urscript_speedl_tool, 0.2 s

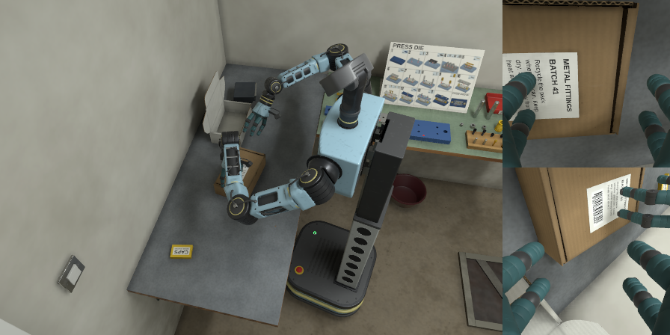R -75 1290 1191, -46 71 -53, -33 -69 -65, 68, tips 18 -42 131, 19 42 131, -19 42 131, -19 -42 131. L -164 1354 992, -6 100 -8, -38 -9 -92, 92, tips 19 58 131, 19 -50 133, -19 -56 132, -19 57 131. Base. Camera 1462, -5 79 61, 100 6 0

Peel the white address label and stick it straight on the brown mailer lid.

speedl(in_tool([-0.001, 0.001, -0.003, 0.00, 0.00, 0.00]), a=5) # right
rq_move(95) # right
set_thumb([0.000, 0.000, 0.000]) # right
set_index([0.000, 0.000, 0.000]) # right
set_middle([0.000, 0.000, 0.000]) # right
set_ring([0.000, 0.000, 0.000]) # right
speedl(in_tool([0.000, -0.112, -0.001, 0.00, 0.00, 0.00]), a=5) # left
rq_move(27) # left
set_thumb([0.000, 0.000, 0.000]) # left
set_index([0.000, -0.008, -0.004]) # left
set_middle([0.000, 0.000, 0.000]) # left
set_ring([0.000, 0.000, 0.000]) # left
set_base([0.000, 0.000, 0.00])
